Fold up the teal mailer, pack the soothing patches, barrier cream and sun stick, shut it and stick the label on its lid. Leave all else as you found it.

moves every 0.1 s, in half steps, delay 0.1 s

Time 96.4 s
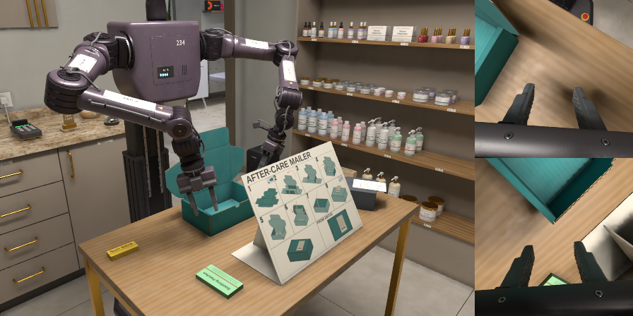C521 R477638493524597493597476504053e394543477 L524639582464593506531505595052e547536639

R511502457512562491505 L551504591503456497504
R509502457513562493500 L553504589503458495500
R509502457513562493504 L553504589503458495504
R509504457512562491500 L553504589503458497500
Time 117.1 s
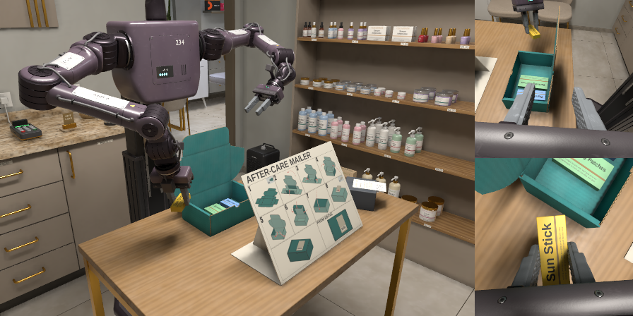C521 R460632500513594532598491484032e381541478 L513584585439553441431500572046e516520690

R585476542501456494500
R568486548500452492500
R545500555498446492500
R509520559498444490500
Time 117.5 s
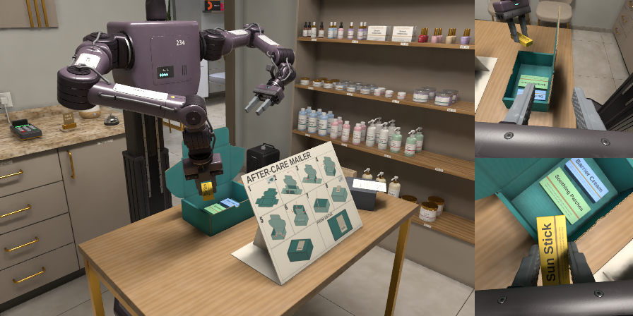C521 R479628509506593535597487519032e404541478 L513584585438553441431500572046e515521690

R480540558500444492500
R468564548497452497500
R471580535492462502500
R478594519490476508500e554532531
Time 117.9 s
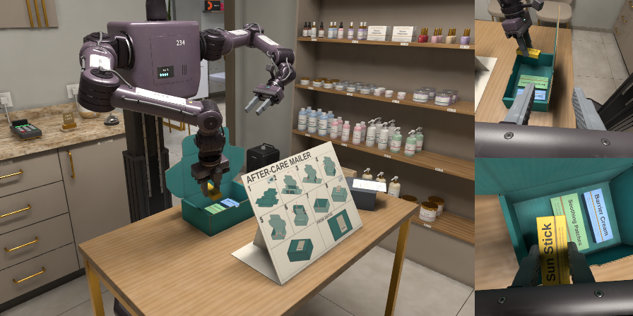C521 R478636521496594534581483556032e414544481 L513584585439553441431500572046e515521690

R487596507490490510500e555534535
R492580502492498508500
R494556501
R498530502
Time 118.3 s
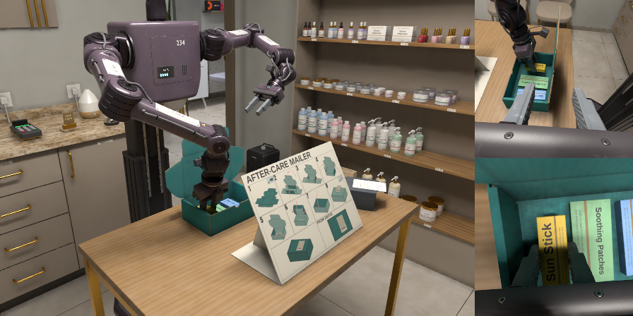C521 R475657524485595527575493566032e424552488 L513584585438553441431500572046e515521690

R501512506500498500510
R501504504500498500508
R498500498
hold
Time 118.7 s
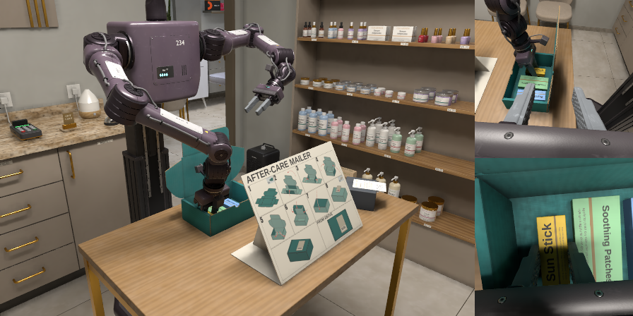C521 R475661525485595526574493567032e426554490 L513584585439553441431500572046e515521690

hold
hold
hold
hold
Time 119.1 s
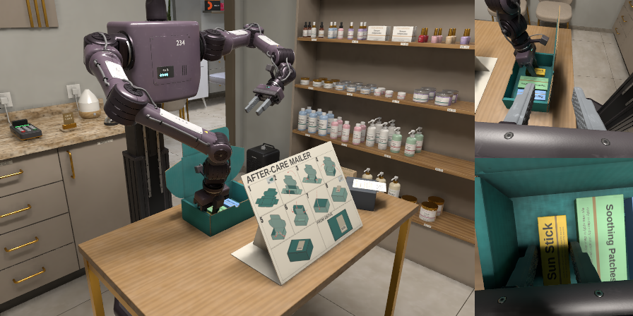C521 R475661525485595526574493567040e426554490 L513584585438553441431500572046e515521690

hold
hold
R498500498
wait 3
R499452496502500498500
R501406494505500495500
